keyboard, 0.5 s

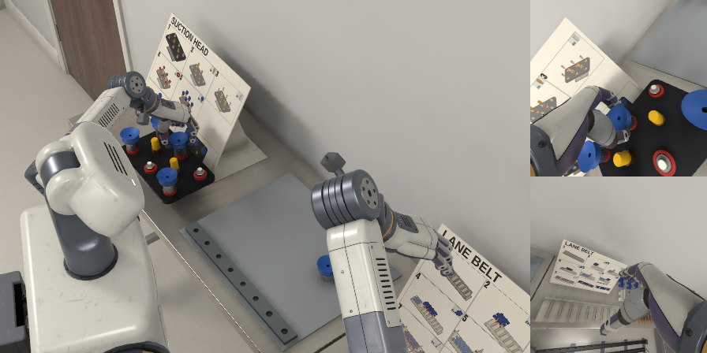R 180 926 737, 0 100 0, 96 0 28, 96, tips 15 -12 123, 21 106 124, 4 106 125, -13 107 122, -28 104 102. L -266 1340 1497, 0 100 0, -96 0 -28, 39, tips 16 -20 124, 24 -74 125, 6 -75 125, -10 -42 56, -22 -42 51. Base. Camera 1445, -2 70 71, 100 3 0

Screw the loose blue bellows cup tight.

L> a1 f1 q34 z10 thumb 0 18 2 index 1 -11 1 middle 0 -10 1
